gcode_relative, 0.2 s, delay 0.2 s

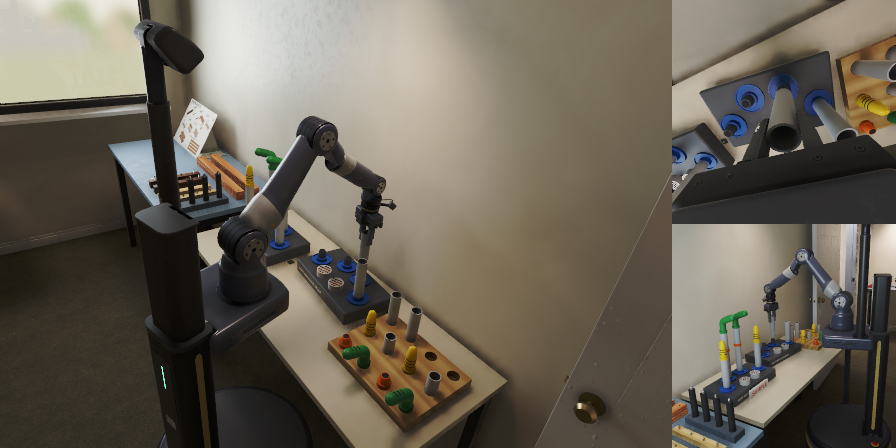R 558 -96 254, -1 0 -100, -34 -94 1, 37. Base. Camera -616 -822 1085, 70 52 -49, 63 -77 8

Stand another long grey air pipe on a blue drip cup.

G91 G1 X0.0 Y0.5 Z-10.6 A0.0 B0.0 C0.0 S27.0
